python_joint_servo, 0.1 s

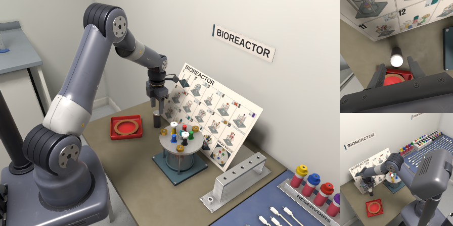R joints -35 49 76 0 54 25, 479 294 105, -1 0 -100, 17 -99 0, 54. Torso joints 577. Base. Camera 132 -557 772, 35 72 -60, 91 -42 2
arm.servo_j([-0.608, 0.859, 1.335, 0.006, 0.951, 0.433])
arm.gripper.move(0.054)
torso.move(0.577)
base.move(0.000, 0.000, 0.000)

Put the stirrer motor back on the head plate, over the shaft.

arm.servo_j([-0.606, 0.881, 1.339, 0.006, 0.926, 0.430])
